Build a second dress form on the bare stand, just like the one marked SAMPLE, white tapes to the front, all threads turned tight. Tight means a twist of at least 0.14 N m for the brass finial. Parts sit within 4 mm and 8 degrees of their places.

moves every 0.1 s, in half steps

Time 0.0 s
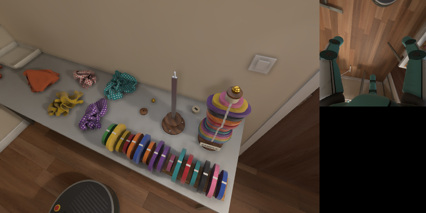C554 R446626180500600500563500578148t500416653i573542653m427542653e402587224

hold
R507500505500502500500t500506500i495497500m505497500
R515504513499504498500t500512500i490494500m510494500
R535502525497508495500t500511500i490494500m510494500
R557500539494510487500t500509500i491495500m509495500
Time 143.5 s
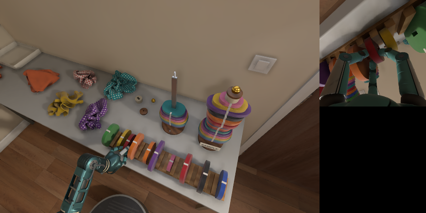C554 R438701321533562571478432570026t500481653i521512653m481511652e396663230

Rt500503498i494497498m506497498
Rt500508495i487493494m513492494
Rt500513492i481489490m519489490
R500498500t500511494i483490491m515491492
R500492500t500506497i486492494m510494495
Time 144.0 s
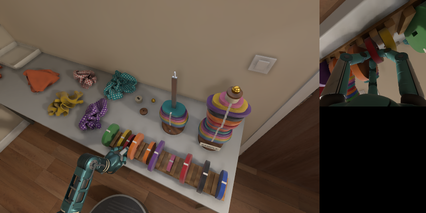C554 R438701321533562571478432570015t500487650i519511651m489507650e396663230

R500482500
R501466502502502499500
R501450502504502500500
R502436504511504504500
R502430504516508505500
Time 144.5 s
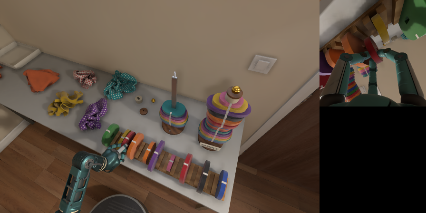C554 R438691321534560572480429568015t500487650i519511652m488507650e396663231

R503424505524512508500
R503422505531516509500
R506424508534518510500
R509426513534520510500
R520430522533520508500
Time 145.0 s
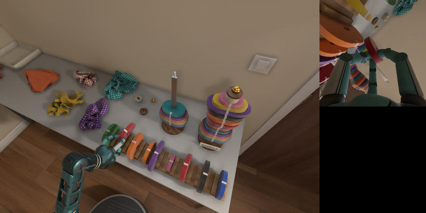C554 R440669324542541581496412547015t500487650i518511652m488507650e396663231

R531436532533522508500t500504499m509496496
R544442539532524506500
R551446544532526506500m509496495
R552448543532526506500t500504498m509496495
R552446541532524506500m509496495
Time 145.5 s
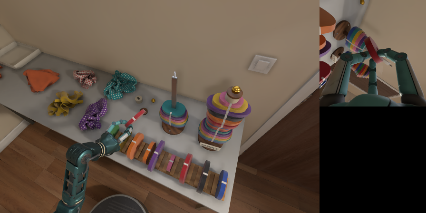C554 R452654334558522579510402520015t500487650i519511652m489507650e400663241

R553444539532524506500
R553440536532524506500m509496495
R553440532531524509500m509496495
R553440530531522509500i487493493m509496495
R552440528534522510500m509496495
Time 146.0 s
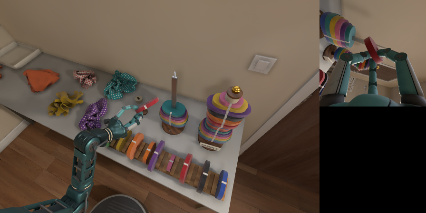C554 R467638342572505569518402489015t500487650i518511652m489507650e406661254

R552438524534522510500m509496495
R550436520534520510500m509496495
R550436520534518510500m509496495
R549436518534518510500m509496495
R550436516535518512500m509496495
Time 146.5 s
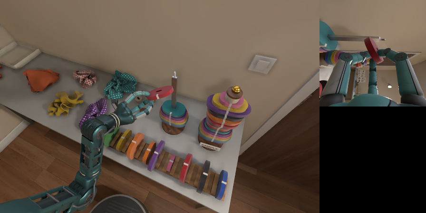C554 R480622347583494555522413457015t500487650i518511652m489507650e413657265

R548434512535516512500m509496495
R546436513535516512500m509496495
R541442520535516512500m509496495
R535450530533518513500m509496495
R526462548533520513500m509497495
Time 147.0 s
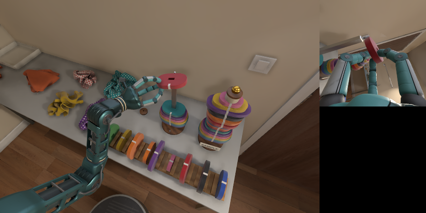C554 R491607352592490538522433429015t500487650i518511652m489507650e420650276

R517474563531520514500m509497495
R510484571528520511500t500505497i485492492m511495494
R508488565525518510500t500507497i483491491m513494493
R502492550517514507500t500508496i482490490m515493492
R502496532512508505500i482490490m515494492
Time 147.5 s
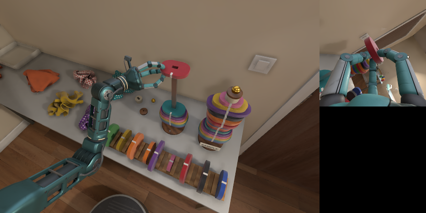C554 R494604367597492521515451414014t500487650i518510651m489506650e421640290

R501498515t500505498i484491492m512495494
Rt500503499i487493494m509497496
Rm509497496
Rm509497495
Rm509497495
Rm509497495
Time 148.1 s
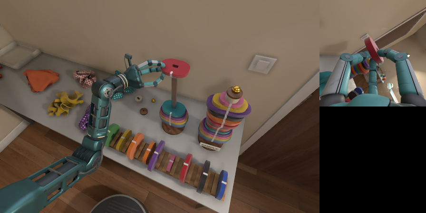C554 R494603368598492521515453413015t500487650i518511652m489506650e421639292

Rm509497495
Rm509497495
Rm509497495
R500504500498500501500m509497496
R499508498496502500500m509498496
R500518496496502500500m509498496
R498528496496500502500m509498495
